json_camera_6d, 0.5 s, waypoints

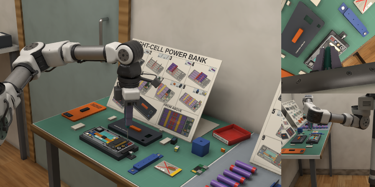R -40 86 1142, -3 93 38, 21 37 -90, 14. Base. Camera 1466, 3 -92 -38
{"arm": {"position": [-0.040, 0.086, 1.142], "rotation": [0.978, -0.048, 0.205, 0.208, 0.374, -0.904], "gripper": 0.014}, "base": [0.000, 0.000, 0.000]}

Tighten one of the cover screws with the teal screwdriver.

{"arm": {"position": [-0.039, 0.079, 1.139], "rotation": [0.453, -0.326, 0.830, 0.891, 0.202, -0.407], "gripper": 0.000}, "base": [0.000, 0.000, 0.000]}
